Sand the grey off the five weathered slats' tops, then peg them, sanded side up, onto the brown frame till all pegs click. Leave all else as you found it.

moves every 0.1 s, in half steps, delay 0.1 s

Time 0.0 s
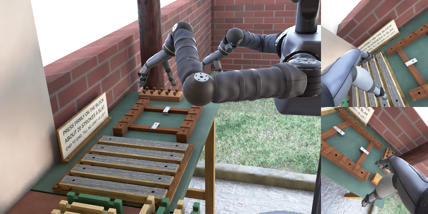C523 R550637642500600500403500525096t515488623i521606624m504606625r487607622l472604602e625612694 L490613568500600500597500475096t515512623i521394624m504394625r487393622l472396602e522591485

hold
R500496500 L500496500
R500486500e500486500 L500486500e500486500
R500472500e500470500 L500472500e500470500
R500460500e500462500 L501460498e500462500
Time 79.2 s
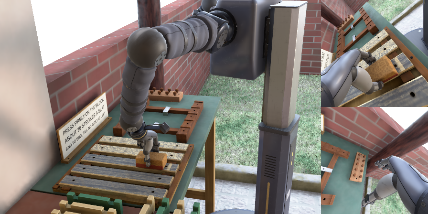C523 R527605672500600500417500555096t515488623i521606624m504606625r487607622l472604602e615579697 L476666521500600500470500405048t516486624i524424625m507424625r490457556l478458551e488553456

L282514564
L298514560e437624578
L324514553e435602595
L371516541e448572587
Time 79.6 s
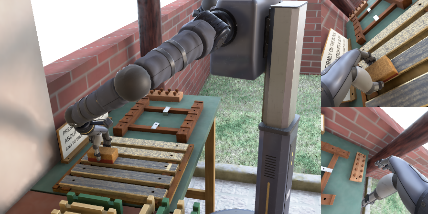C523 R527604671500600500417500555096t515488623i521606624m504606625r487607622l472604602e615579697 L432665534500600500470500404048t517486624i524423625m507424625r490457556l478458551e476577466

L488514505e498514509
L594514468e538456438
L665514445
L700512436
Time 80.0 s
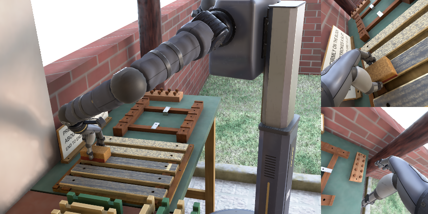C523 R526605672500600500417500555096t515488623i521606624m504606625r487607622l472604602e615579697 L435666534499600500471500404048t513486624i524424625m507423625r490457556l478458551e474580469

L715512433
L722512434t508455486
L703510438
L655510450t506455485
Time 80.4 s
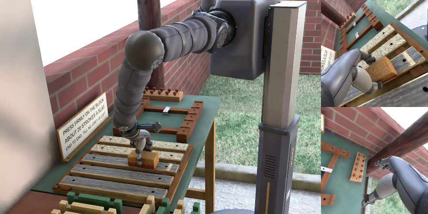C523 R527605672500600500417500555096t515488623i521606624m504606625r487607622l472604602e615579697 L481665520499600500471500404048t514486624i524423625m507423625r490457556l478458551e486554456

L618510462
L585510473
L497510500e504514495
L413510527e481528507
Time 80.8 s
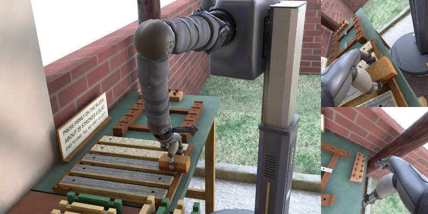C523 R527605671500600500417500555096t515488623i521606624m504606625r487607622l472604602e615579697 L502665513499600500471500404048t514486624i524424625m507423625r490457556l478458551e493548453

L346512546e463546515
L294512562t503455485
L271514568
L275514566
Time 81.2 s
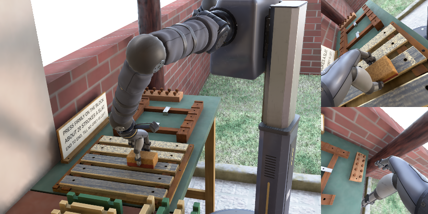C523 R527605672500600500417500555096t515488623i521606624m504606625r487607622l472604602e615579697 L467666524500600500470500405048t516486624i524423625m507423625r490457556l478458551e487557456

L290514564
L318514556
L354516545
L463514512
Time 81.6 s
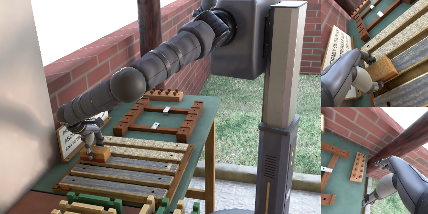C523 R527605671500600500417500555096t515488623i521606624m504606625r487607622l472604602e615579697 L426666536500600500470500404048t516486624i524423625m507423625r490457556l478458551e473580471

L578514475
L655514447t506455485
L696512437
L715512433t510455486
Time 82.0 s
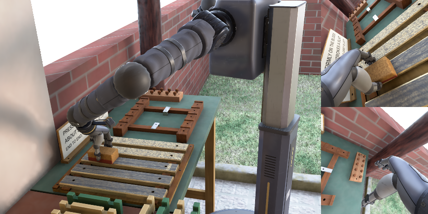C523 R527605671500600500417500555096t515488623i521606624m504606625r487607622l472604602e615579697 L443666531499600500471500404048t512486624i524424625m507423625r490457556l478458551e477575465

L727512433e550388458
L715510436e544418474
L671510448t505455485e533454484
L630510457
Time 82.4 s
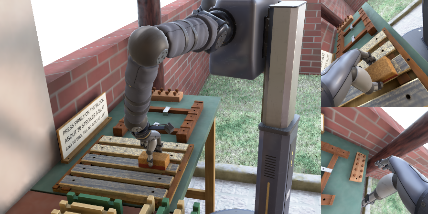C523 R527605672500600500417500555096t515488623i521606624m504606625r487607622l472604602e615579697 L489665517499600500471500404048t514486624i524423625m507423625r490457556l478458551e489552455

L580510472
L479510506e494514500
L387510534e468530512
L318512556e453562523
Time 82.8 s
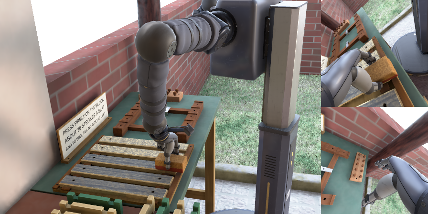C523 R527604671500600500417500555096t515488623i521606624m504606625r487607622l472604602e614579697 L496665515499600500471500404048t514486624i524424625m507423625r490457556l478458551e493549453

L276512567
L269512566
L279514564e427616569
L303514558
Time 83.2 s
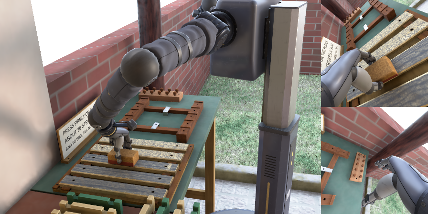C523 R527605671500600500417500555096t515488623i521606624m504606625r487607622l472604602e614579697 L451666528500600500470500404048t515486624i524423625m507423625r490457556l478458551e482565459

L328514554
L392514536
L511514499
L608514464
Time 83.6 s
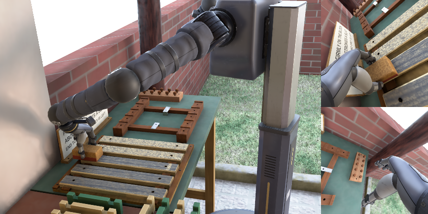C523 R526605672500600500417500555096t515488623i521606624m504606625r487607622l472604602e615579697 L422666538500600500471500404048t514486624i524424625m507423625r490457556l478458551e469582476

L664512447t508455486
L680512443
L626512462
L550512485
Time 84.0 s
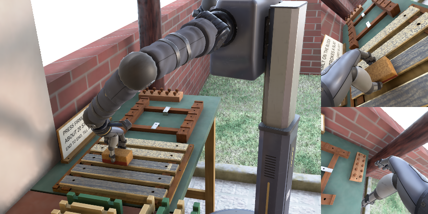C523 R527604671500600500417500555096t515488623i521606624m504606625r487607622l472604602e615579697 L455665527499600500471500404048t513486624i524424625m507423625r490457556l478458551e481568461

L510512498
hold
L508510497
L578512475
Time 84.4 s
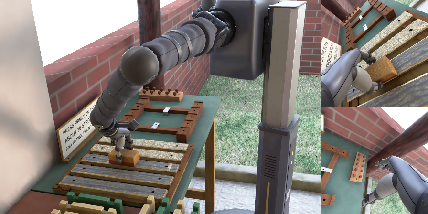C523 R526605672500600500417500555096t515488623i521606624m504606625r487607622l472604602e615579697 L457665527499600500471500404048t513486624i524424625m507423625r490457556l478458551e483564459

L664512449
L685510444t506455485
L657510451
L633510457
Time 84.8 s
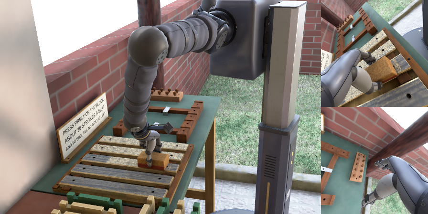C523 R527605672500600500417500555096t515488623i521606624m504606625r487607622l472604602e614579697 L488665517499600500471500404048t512486624i524424625m507423625r490457556l478458551e489552455

L583510475
L478510507e500518497
L385510535
L312512556
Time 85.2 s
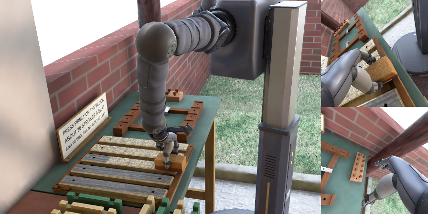C523 R527604671500600500417500555096t515488623i521606624m504606625r487607622l472604602e614579697 L495665515499600500471500404048t514486624i524424625m507423625r490457556l478458551e493549453

L275514569
L268514568
L279514564
L304514560e426598587
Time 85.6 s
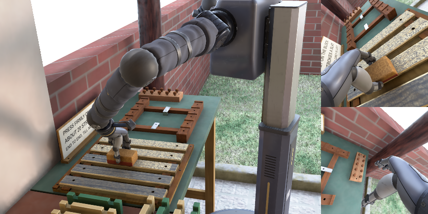C523 R527605671500600500417500555096t515488623i521606624m504606625r487607622l472604602e615579697 L450666529500600500470500404048t515486624i524424625m507423625r490457556l478458551e482566460

L332516552e429580600
L401514531
L522514493
L618514462
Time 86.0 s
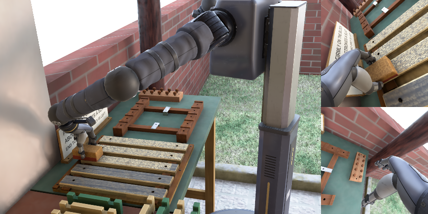C523 R526605672500600500417500555096t515488623i521606624m504606625r487607622l472604602e615579697 L423666538500600500471500404048t514486624i524424625m507423625r490457556l478458551e468581477

L678514443
L707512434t509455486
L722512431
L729512429e560408459
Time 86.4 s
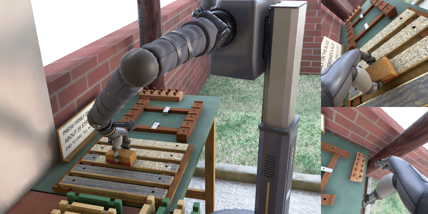C523 R527605671500600500417500555096t515488623i521606624m504606625r487607622l472604602e615579697 L461666525498600500471500404048t512486624i524424625m507423625r490457556l478458551e482565459

L700510439
L657510451t507455485
L607510466
L494510500e498512499
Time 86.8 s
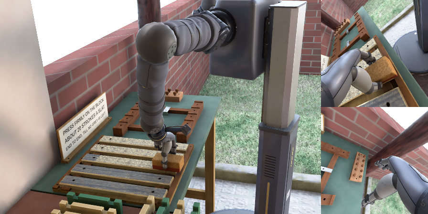C523 R527605672500600500417500555096t515488623i521606624m504606625r487607622l472604602e615579697 L500665514499600500471500404048t513486624i524424625m507423625r490457556l478458551e494549453

L385510535e467536514
L308512558e446564525
L272514569t503455485
L266514569t504455485
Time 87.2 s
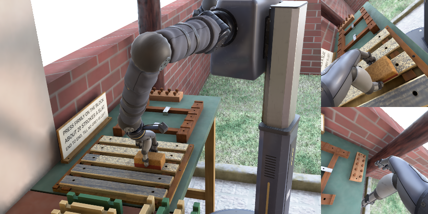C523 R527605672500600500417500555096t515488623i521606624m504606625r487607622l472604602e615579697 L474666522500600500470500404048t516486624i524423625m507423625r490457556l478458551e490555454

L279514564
L304514560e417586592
L331516554
L400514532
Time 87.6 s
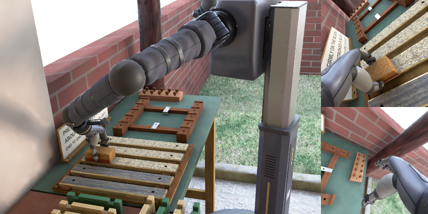C523 R527604671500600500417500555096t515488623i521606624m504606625r487607622l472604602e614579697 L430666535500600500471500404048t517486624i524423625m507424625r490457556l478458551e473575469

L524514494
L618514460
L677514440
L705512435
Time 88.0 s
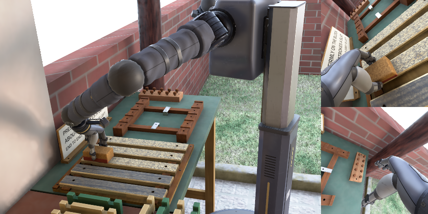C523 R526605672500600500417500555096t515488623i521606624m504606625r487607622l472604602e615579697 L438666533499600500471500404048t513486624i524424625m507423625r490457556l478458551e473575469

L722512431
L731512431e566412454
L707510437e555438471
L668510448
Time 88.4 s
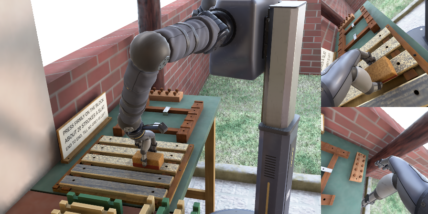C523 R526605672500600500417500555096t515488623i521606624m504606625r487607622l472604602e615579697 L485666518499600500471500404048t513486624i524424625m507423625r490457556l478458551e490555454

L592510471
L469510508
L368510539
L301512560
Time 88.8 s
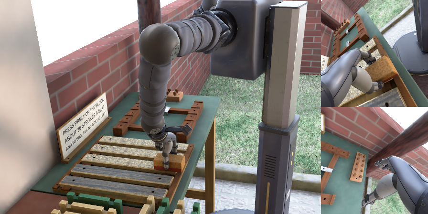C523 R527604671500600500417500555096t515488623i521606624m504606625r487607622l472604602e614579697 L494666515499600500471500404048t516486624i524423625m507423625r490457556l478458551e495550452

L271514571t502455485
L269514569t503455485
L283514565e416598581
L311514558e417580595
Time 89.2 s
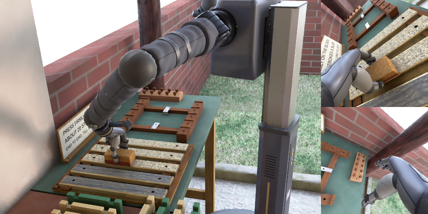C523 R527605671500600500417500555096t515488623i521606624m504606625r487607622l472604602e615579697 L447666530500600500471500404048t516486624i524423625m507424625r490457556l478458551e481567461

L336516551
L424514524
L547514486
L636514457
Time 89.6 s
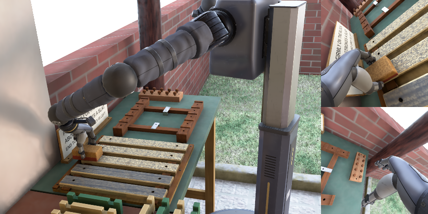C523 R526605672500600500417500555096t515488623i521606624m504606625r487607622l472604602e615579697 L423666538500600500471500404048t515486624i524424625m507423625r490457556l478458551e467579477

L686512439
L710512434
L725512431
L728512431e568420456
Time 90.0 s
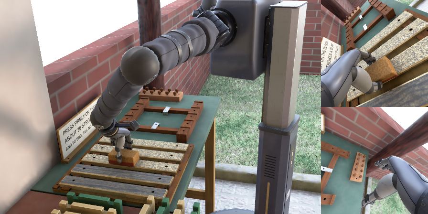C523 R527605671500600500417500555096t515488623i521606624m504606625r487607622l472604602e615579697 L463666525498600500471500404048t513486624i524424625m507423625r490457556l478458551e483564459

L701510437e559446469
L664508449
L560510480
L432510520
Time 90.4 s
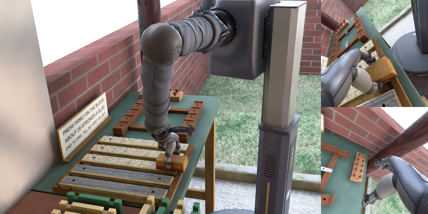C523 R527605671500600500417500555096t515488623i521606624m504606625r487607622l472604602e615579697 L502665513499600500471500404048t513486624i524424625m507423625r490457556l478458551e496550451

L353510544
L311512558t503455485
L294512562
L358510543
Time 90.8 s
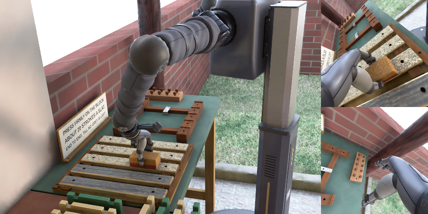C523 R527605672500600500417500555096t515488623i521606624m504606625r487607622l472604602e615579697 L470666523500600500471500404048t516486624i524423625m507423625r490457556l478458551e489557455

L443510517
hold
hold
L418514524
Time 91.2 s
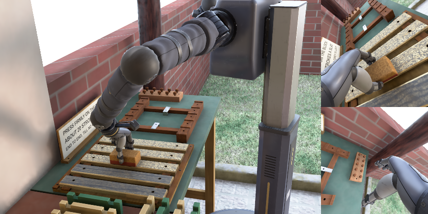C523 R527605671500600500417500555096t515488623i521606624m504606625r487607622l472604602e615579697 L458666526500600500471500404048t515486624i524423625m507423625r490457556l478458551e483564459

L342514547
L324516556e422574589
L338516552e426562600
L415514527
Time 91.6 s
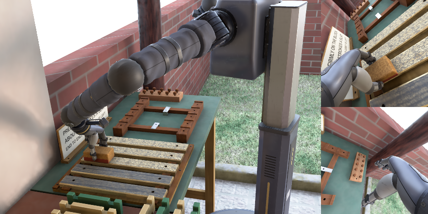C523 R527605671500600500417500555096t515488623i521606624m504606625r487607622l472604602e615579697 L429666535500600500471500404048t515486624i524423625m507423625r490457556l478458551e472574470

L540514487
L635514456
L687514438t508455486
L710512434t508456486
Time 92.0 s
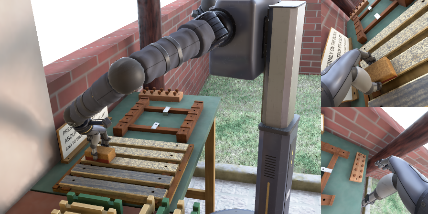C523 R526605672500600500417500555096t515488623i521606624m504606625r487607622l472604602e615579697 L440666532499600500471500404048t511486624i524424625m507423625r490457556l478458551e473573468

L724512430
L728512431
L703510438e553442472
L665510448e548474478
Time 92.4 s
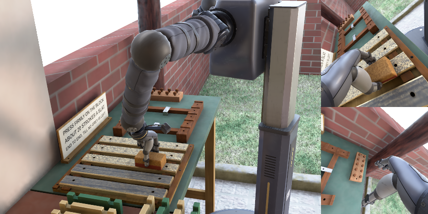C523 R527605672500600500417500555096t515488623i521606624m504606625r487607622l472604602e615579697 L487666517499600500471500404048t511486624i524424625m507423625r490457556l478458551e490554454

L558510482
L429510520
L332512549
L280512566
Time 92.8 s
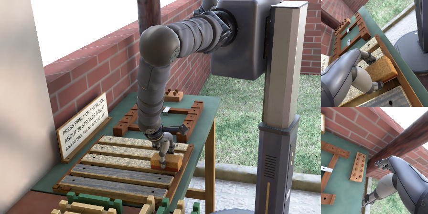C523 R527604671500600500417500555096t515488623i521606624m504606625r487607622l472604602e614579697 L490666516500600500471500404048t515486624i524423625m507423625r490457556l478458551e494551452

L265514571
L275514569
L294514562e410586591
L321514556
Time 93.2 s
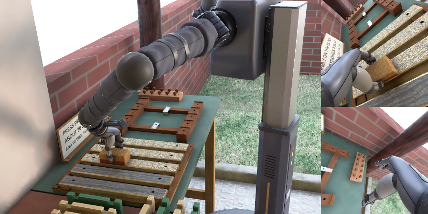C523 R527605671500600500417500555096t515488623i521606624m504606625r487607622l472604602e615579697 L443666531500600500471500404048t516486624i524423625m507423625r490457556l478458551e479568462

L360514545
L474514509
L586514472
L661514447
